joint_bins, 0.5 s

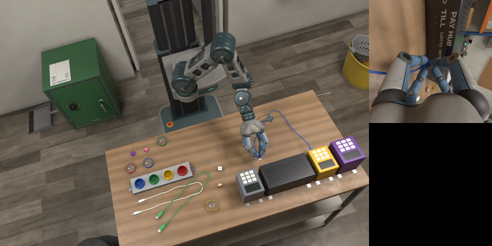R joints 13 -78 35 133 48 -12 109, 595 189 856, 80 1 -60, 43 -70 57, 20, tips 0 -23 157, 16 0 154, 0 16 154, -23 0 157. Torso joints 553. Base. Camera 1169 -155 2186, -53 4 -84, 26 96 -12

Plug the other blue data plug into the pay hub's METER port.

130 138 139 116 124 121 120 30 128 128 128 127 128 127 128 127 128 129 128 128 128 128 128 128
